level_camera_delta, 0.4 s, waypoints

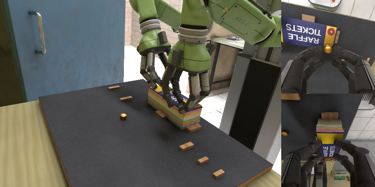R 80 236 577, 28 86 -43, 83 0 56, 25, tips 19 -20 147, 18 20 147, -18 20 147, -18 -20 147. L 113 239 457, 0 100 0, 64 0 -77, 18, tips 19 17 147, 18 -17 147, -18 -17 147, -18 17 147. Base. Camera 1235, 2 43 90, 100 -6 0

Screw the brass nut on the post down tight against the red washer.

R501506501500500499505t501500500i500505502m500500500r500500500 L515500493500393500490t500494500i500505500m500505500r500495500 B500500500
